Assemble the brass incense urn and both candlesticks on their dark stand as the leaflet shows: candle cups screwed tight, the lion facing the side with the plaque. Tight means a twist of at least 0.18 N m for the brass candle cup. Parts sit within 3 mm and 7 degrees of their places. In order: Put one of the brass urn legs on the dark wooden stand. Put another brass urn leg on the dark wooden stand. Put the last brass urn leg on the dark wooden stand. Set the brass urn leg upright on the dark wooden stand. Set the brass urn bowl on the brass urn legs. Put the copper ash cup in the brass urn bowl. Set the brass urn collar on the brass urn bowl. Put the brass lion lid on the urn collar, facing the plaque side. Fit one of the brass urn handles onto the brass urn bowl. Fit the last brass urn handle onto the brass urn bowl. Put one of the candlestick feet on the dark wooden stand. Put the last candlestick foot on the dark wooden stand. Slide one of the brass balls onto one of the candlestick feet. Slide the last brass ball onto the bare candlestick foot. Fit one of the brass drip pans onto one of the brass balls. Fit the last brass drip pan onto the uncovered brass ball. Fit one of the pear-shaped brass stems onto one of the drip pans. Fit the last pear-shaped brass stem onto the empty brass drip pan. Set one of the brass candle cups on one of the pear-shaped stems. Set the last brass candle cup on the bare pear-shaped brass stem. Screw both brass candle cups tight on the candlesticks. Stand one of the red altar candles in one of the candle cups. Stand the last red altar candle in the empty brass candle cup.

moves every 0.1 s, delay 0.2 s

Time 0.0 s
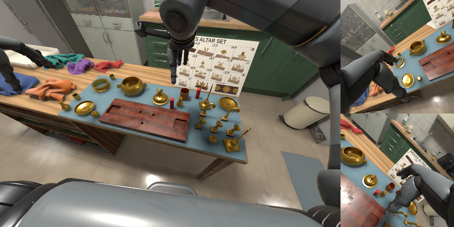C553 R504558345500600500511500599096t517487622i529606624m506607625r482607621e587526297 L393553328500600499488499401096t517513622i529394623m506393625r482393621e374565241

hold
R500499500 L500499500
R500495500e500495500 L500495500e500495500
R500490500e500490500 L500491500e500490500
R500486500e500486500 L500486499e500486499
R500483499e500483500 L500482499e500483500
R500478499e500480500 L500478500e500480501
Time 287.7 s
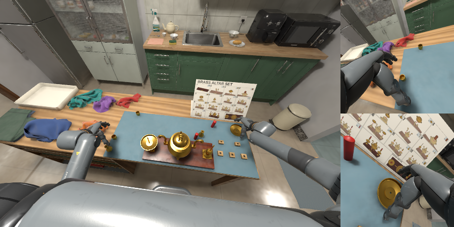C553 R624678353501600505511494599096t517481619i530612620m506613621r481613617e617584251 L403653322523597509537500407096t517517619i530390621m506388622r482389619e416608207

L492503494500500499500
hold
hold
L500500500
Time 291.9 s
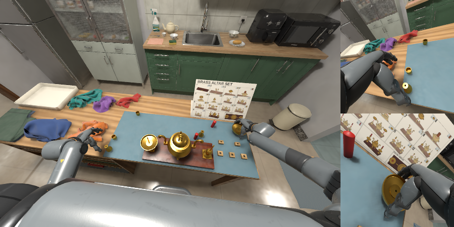C553 R624681353500600506510494599095t517485621i528596624m506596624r484590621e616585252 L398655319524597509538499407096t517517619i530390621m506388622r482389619e414606205

R492486475500507499500
R488481467500510499500t500529505i499484501
R486478463499512499500e508493459
R483476463499513500500e507489463
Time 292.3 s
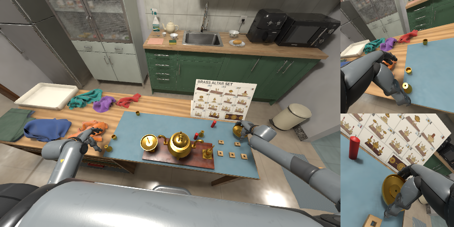C553 R621676343502600505520494598095t517485621i528596624m506596624r484590621e618586237 L398655319524597509538499407096t517517619i530390621m506388622r482389619e414606204

R479475465500513500500t500528505i500484501e505489466
R476475467500513499500i500484501r500497500e504488471
R473474469499513499500i500484501r500497500e502490477
R471474472498512500500i500484501r500497500e501492482
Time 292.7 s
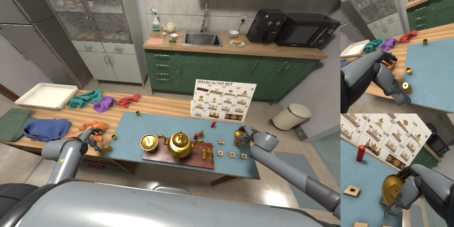C553 R611663326504600505542494591095t516485621i528596624m506596624r484590621e621581222 L398655319524597509538499407096t517517619i530390621m506388622r482389619e414606205

R467475476498512500500i500484501r500497500e499498488
R464475481499513500500i500484501r500497500e497505494
R462475485499513500500i500484501r500497500
R460476489498513500500i500484501r500497500
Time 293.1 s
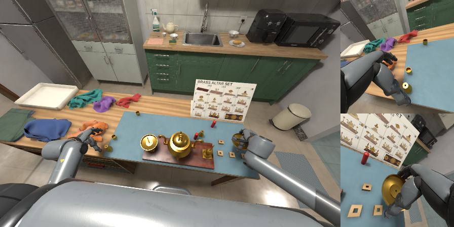C553 R599653317505600504557494582095t516485621i528596624m506596624r484590621e620581216 L398655319524597509538500407096t517517619i530390621m506388622r482389619e415606205

R458477493498513500500i500484501r500497500
R457478497498512500500t500527505i500484501r499497500
R459482500498511500500i500484501r499497500e480533529
R463486502499509500500i500484501r499497500e480528529
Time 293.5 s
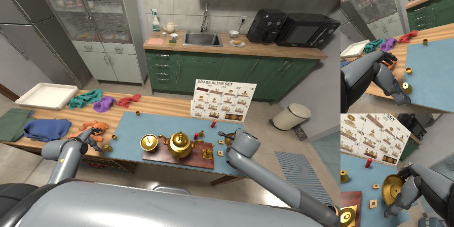C553 R580642313506600501573495568095t516485621i528596624m506596624r484590621e614592221 L398655319524597509538500407096t517517619i530390621m506388622r482389619e415606205

R473492502499506500500i500484501r499497500
R483496501499503500500i500484501r499497500
Ri500484501r499497500
R498500499i500484501r499497500
